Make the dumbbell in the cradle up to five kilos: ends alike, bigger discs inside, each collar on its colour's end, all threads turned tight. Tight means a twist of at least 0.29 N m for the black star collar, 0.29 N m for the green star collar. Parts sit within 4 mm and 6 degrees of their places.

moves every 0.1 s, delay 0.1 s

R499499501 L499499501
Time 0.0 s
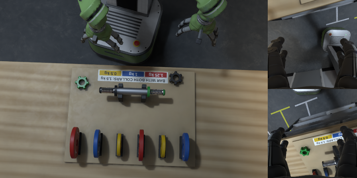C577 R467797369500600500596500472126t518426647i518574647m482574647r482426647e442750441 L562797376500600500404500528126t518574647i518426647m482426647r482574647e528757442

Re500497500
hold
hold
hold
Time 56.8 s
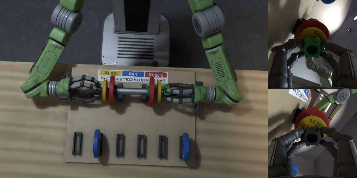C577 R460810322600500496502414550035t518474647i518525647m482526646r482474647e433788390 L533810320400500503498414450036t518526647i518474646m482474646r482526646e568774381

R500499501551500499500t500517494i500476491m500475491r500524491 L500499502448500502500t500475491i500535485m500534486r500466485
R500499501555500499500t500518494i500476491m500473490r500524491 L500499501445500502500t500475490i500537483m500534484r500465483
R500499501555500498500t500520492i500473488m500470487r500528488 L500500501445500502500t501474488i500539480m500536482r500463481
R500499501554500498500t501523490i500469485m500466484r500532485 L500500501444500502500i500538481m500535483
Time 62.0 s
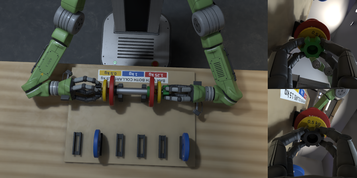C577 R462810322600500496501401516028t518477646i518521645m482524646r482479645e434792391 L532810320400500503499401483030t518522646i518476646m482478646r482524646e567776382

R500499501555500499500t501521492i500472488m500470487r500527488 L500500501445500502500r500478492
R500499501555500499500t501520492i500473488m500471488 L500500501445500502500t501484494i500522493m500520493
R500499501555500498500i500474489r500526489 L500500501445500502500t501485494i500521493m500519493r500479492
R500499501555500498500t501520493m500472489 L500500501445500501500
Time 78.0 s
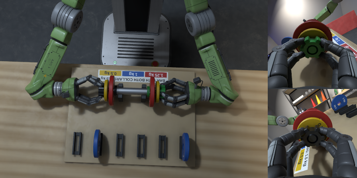C577 R465810322600499497498556417028t518477645i518522645m482524646r482479645e435783389 L528810320400500503503556583029t518522645i518477645m482478644r482523645e564788387

R500499501555500499500 L500500501445500501500t501477490r500466483
R500499501555501499500t501525490i499467484m499463482 L501500502445500502500
R500499501555500499500t501522491i499470486m499466484r499531485e499494498 L501500501445501502500t500479491i500531486m500530486r500469486e501502499
R500499501555500498500t501510497i500486495m500484495r500515495e500499499 L500500501445501501500t500490497i500515495m500515495r500485495e501499497
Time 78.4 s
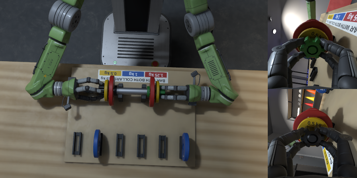C577 R466810322600500497500600497028t518477645i518522645m482524646r482479645e434777387 L528810320400500504500600504029t518522645i518477645m482478644r482523645e563791388

R500499501554500499500t500499500i500500501m500500501r500500501 L500500502446500501500t500501500i500500501m500500501r500500501
R500499501538500499500i500501500m500501500r500499500 L501500501461500501500i500499500m500499500r500501500
R500499501515500499500t500499500i500501500m500501500r500499500 Lt500501500i500499500m500499500r500501500
R500499501503500500500t500499499i500501499m500501499r500498499 L500499502497501500500t500502499i500499499m500499499r500501499
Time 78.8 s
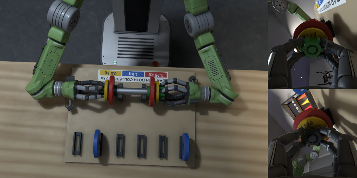C577 R465810322600499497502587549032t517475646i518524645m482526646r482477646e433775386 L528810320400500504498587451033t518524645i518475646m482476645r482525646e563792388

R500500501499500500500t500497500i500503500m500502500r500497500 L500499502t500504500i500498500m500497500r500503500
R500500501483500501500t500489501i500511501m500509500r500488501 L500500501516500499500t500511501i500490500m500490501r500510500
R500499501461500501500t501487501i500512501m500509500 L500500501539500499500i500488501r500511501
R500499501448500501500t501492501i500510501m500507500r500490501 L500499501552500499500i500492501m500491501r500508501
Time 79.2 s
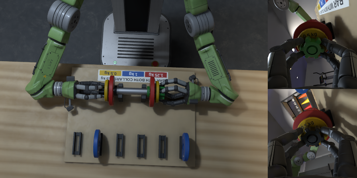C577 R465810322600500497501594533045t517468646i518530646m482531646r482471646e433775386 L528810320400500504499594467045t518531646i518470646m482470646r482531646e563792388

R501500501445500501500t501498500 L500499501555500498500m500495501r500503501
R501499501446500501500i500501500r500498500 L500499501554500498500m500498500
R500499501445501502500t500501500 L500499501555500499500m500499500
R500499502445501501500 L500500501555500499500
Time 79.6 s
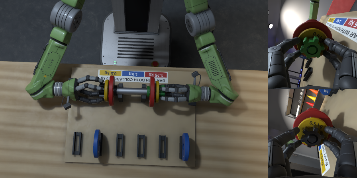C577 R466810322600500497499588453057t519463646i518537646m482536646r482464647e434781388 L528810320400500504502588547056t518535646i518464647m482464646r482536647e564789387

R500499502445500501500 L500500501555500498500
R500500501446500502500 L500499501554500498500
R500500501445500502500 L500499501554500499500
R500499501445500501500 L500499501555500499500
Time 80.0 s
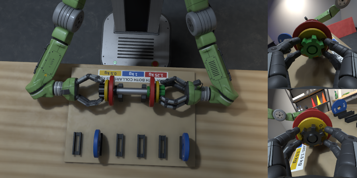C577 R466810322600500497497524403056t518464646i518536646m482536646r482464647e435785390 L528810320400500504504524597056t518535646i518464647m482464646r482536647e564785386

R500499500445500501500 L500499501555500498500
R500499501445500502500 L500499501555500498500
R500499501445500502500 L500499501554500498500
R500499501445500502500 L501499501555500499500
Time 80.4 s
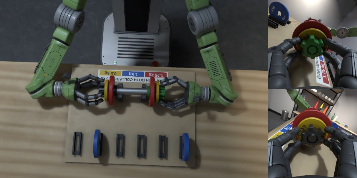C577 R466810322600500496497444418056t518464646i518536646m482536646r482464647e436789391 L528810320400500503503443582056t518535646i518464647m482464646r482536647e565780385

R500499501445500502500 L501500501555500499500
R500500501446500501500 L500499501554500498500
R500500501445500501500t500501500i500499500m500499500r500501500 L500499501554500498500t500499501i500501500m500501501r500499500
R500499501445500502500t500507500i500494500m500494500r500507500 L500499501554500498500t500494501i500507500m500507501r500493500
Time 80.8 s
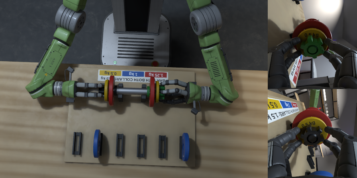C577 R466810322600500496500401487056t518464646i518536646m482536646r482464647e436792392 L528810320400500503501401513056t518535646i518464647m482464646r482536647e566774382

R500499501446500502500t500512500i500488500m500488500r500512500 L500499501553500498500t500489500i500512500m500512500r500488500
R500499501462500501500t500512500r500512500e500501499 L500500502538500499500t500488500i500512500m500512500r500488500e497514506
Rt500502500i500498500m500498500r500503500 Lt500495498i500507498m500508498r500493498
R501499502514500500500t500509497i500487496m500485496r500514496 L499499502486500500500t500487495i500520493m500520493r500480493
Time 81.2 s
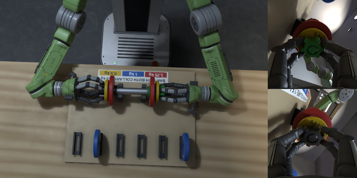C577 R466810322600500496502413550036t518474647i518526646m482527647r482475647e436793392 L528810320400500503498413450034t518525647i518475647m482475647r482527647e566775382

R501499501539500499500t500520491i500472488m500470487r500529487 L499499501461500501500t500479491i500531486m500531486r500468486
R501500501552500499500t500530486i500460480m500459479r500539479 L500499501448500502500t501475489i500536483m500534483r500463482
R500499501554500499500i500466482m500461480 L500499501445500502500t501474488i500537481m500536481r500461480
R499499501555500498500t500526488i500466483r500535481 L500499501445500501500t501475489r500462481
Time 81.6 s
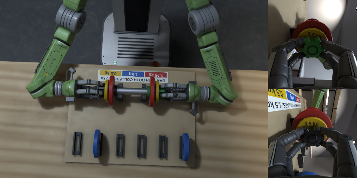C577 R466810322600501496501400493028t518477645i518521644m482524645r482479645e436792392 L528810320400500503500400507029t518522645i518477645m482478645r482524645e565778384

R499499501555500498500 L500499501445500501500t501476489i500536482m500535482r500463481
R499499501555500498500t501525489 L501500501445500502500i500535483r500464482
R499499501555500499500 L501500501445500502500t501477490m500534483
R499499501555500499500 L500499501445500502500
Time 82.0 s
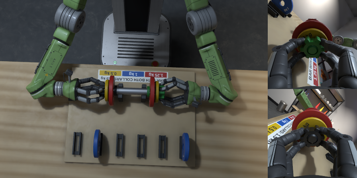C577 R466810322600500497498438421028t518477645i518521644m482524645r482479645e436789391 L527810320400500503503438578028t518522645i518477645m482478645r482523645e564783386

R499499501555500498500 L500499501445500501500
R499499501555500498500 L501499501445500501500i500534484r500465483
R499499501555500498500 L500499502445501502500
R499499501555500499500 L500500501445501502500
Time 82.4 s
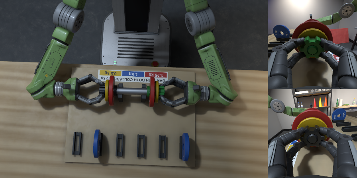C577 R467810322600500497497517402028t518477645i518521644m482524645r482479645e436785390 L527810320400500503503517599029t518522645i518477645m482478645r482523645e563788387

R499499501555500499500 L501500501445500501500
R499499501555501498500 L500499502445500501500t500478490m500533484
R499499501555501498500 L500500501445500502500
R499499501555500498500 L500500501445501502500
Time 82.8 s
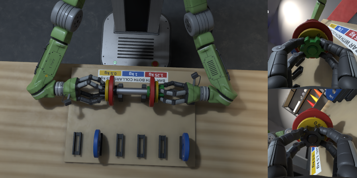C577 R467810322600500497499585447028t518477645i518521644m482524645r482479645e435780388 L527810320400500504502585553028t518522645i518477645m482478645r482523645e563791388

R499499501555500499500t501523490i500469485m500466483r500532484 L500500501445500501500t501480492i500531486m500530486r500468486
R499499501555500499500t500511497i500485495m500483495r500516495 L500500501445500501500t501491497i500515495m500515495r500485495
R499499501555500498500t500499500i500500501m500500501r500500501 L500500501445500501500t500501500i500500501m500500501r500500501
R499499501539500499500i500501500m500501500r500499500 L501500501462500501500t500501500i500499500m500499500r500501500
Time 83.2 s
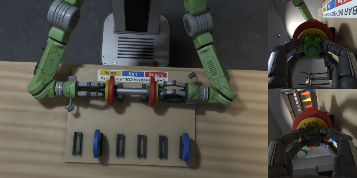C577 R467810322600499497501596527029t518476645i518521644m482524645r482478645e434774386 L527810320400500504499596473030t518522645i518477645m482478645r482524646e563793389

R500499501516500500500t500499500i500501500m500501500r500499500 L500499501484500500500t500502500i500499500m500499500r500501500
Rt500499499i500502499m500501499r500499499 L500499501t500502500i500499499m500499499r500502499
Rt500497500i500503500m500502500r500497500 Lt500504500i500498500m500497500r500503500
Rt500490500i500511501m500508500r500488500 Lt500510501i500491500m500489501r500510500
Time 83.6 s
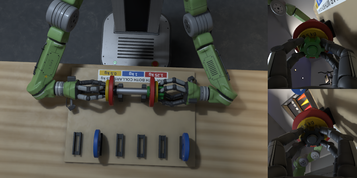C577 R467810322600500497502587550034t518474645i518524645m482527646r482476645e433771385 L527810320400500504498587450035t517525645i518473646m482475645r482526646e563794389

Rt501490501i500511502m500510501r500488501 Lt501510501i500489501m500489501
Rt501493501m500507501 Li500492501r500507501
Rr500496501 Li500497501m500497501r500502501
Rt500498501i500504500m500502500r500497501 Lt500503500i500498500m500497500r500503500
